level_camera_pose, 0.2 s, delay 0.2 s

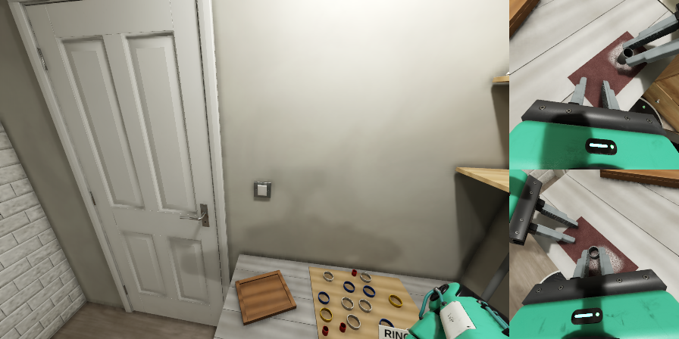R 93 805 253, -49 71 50, 71 0 70, 20. L 5 827 270, 60 73 35, 50 0 -87, 30. Base. Camera 1604, 0 35 94, 100 0 0
R523701313451571550571500570020 L501707318560573535550500413030 B500500500

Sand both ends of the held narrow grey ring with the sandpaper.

R523703314451571550571500570000 L501710318558574534550500414030
